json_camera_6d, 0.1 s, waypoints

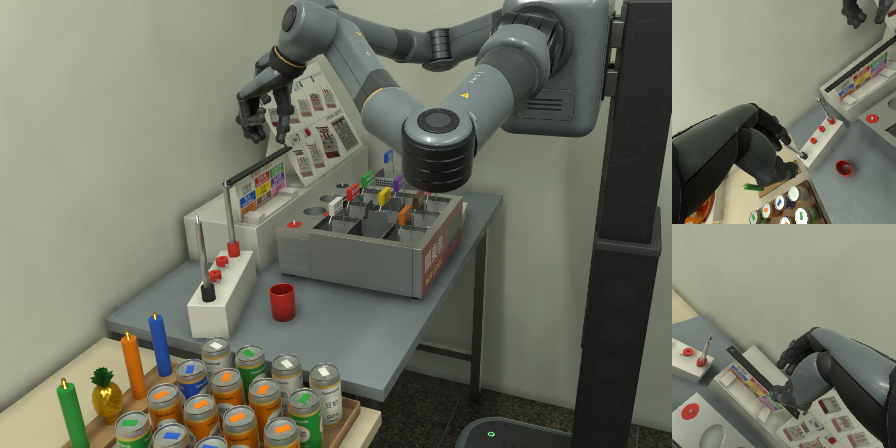R -140 -291 1488, 2 90 44, -97 -9 24, 27, tips 17 25 124, 25 69 124, 6 69 125, -13 40 66. L -122 -164 1184, 6 91 40, 90 13 -41, 28, tips 17 -25 124, 25 -69 124, 6 -69 125, -13 -40 66. Base. Camera 741, -5 -91 -40
{"right": {"position": [-0.140, -0.291, 1.488], "rotation": [-0.255, 0.429, -0.867, -0.967, -0.090, 0.240], "gripper": 0.027, "thumb": [0.017, 0.025, 0.124], "index": [0.025, 0.069, 0.124], "middle": [0.006, 0.069, 0.125], "ring": [-0.013, 0.040, 0.066]}, "left": {"position": [-0.122, -0.164, 1.184], "rotation": [0.428, -0.387, 0.817, 0.902, 0.126, -0.413], "gripper": 0.028, "thumb": [0.017, -0.025, 0.124], "index": [0.025, -0.069, 0.124], "middle": [0.006, -0.069, 0.125], "ring": [-0.013, -0.040, 0.066]}, "base": [0.000, 0.000, 0.000]}

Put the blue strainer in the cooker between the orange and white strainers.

{"right": {"position": [-0.138, -0.292, 1.488], "rotation": [-0.255, 0.429, -0.867, -0.967, -0.092, 0.239], "gripper": 0.026, "thumb": [0.017, 0.026, 0.124], "index": [0.026, 0.068, 0.124], "middle": [0.006, 0.069, 0.125], "ring": [-0.013, 0.040, 0.067]}, "left": {"position": [-0.120, -0.166, 1.183], "rotation": [0.428, -0.384, 0.818, 0.902, 0.131, -0.411], "gripper": 0.027, "thumb": [0.017, -0.025, 0.124], "index": [0.026, -0.068, 0.124], "middle": [0.006, -0.069, 0.124], "ring": [-0.013, -0.041, 0.066]}, "base": [0.000, 0.000, -0.001]}
